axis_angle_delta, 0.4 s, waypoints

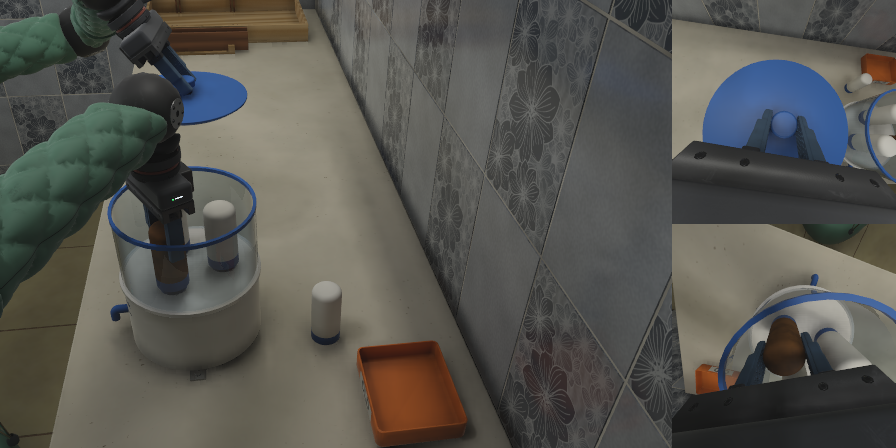R 666 -226 208, 0 0 -100, -42 91 0, 47. L 723 98 309, 57 -12 -81, -22 -98 0, 33. Base. Camera 701 -983 769, 22 78 -58, 97 -25 3

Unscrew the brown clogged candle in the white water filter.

right position: 0.1 -0.2 0.3; rotation: 0.03 0.00 -1.00 2.5; gripper: 6.2
left position: 0.0 -0.1 0.1; gripper: 0.0
base: 0.0 0.0 0.0
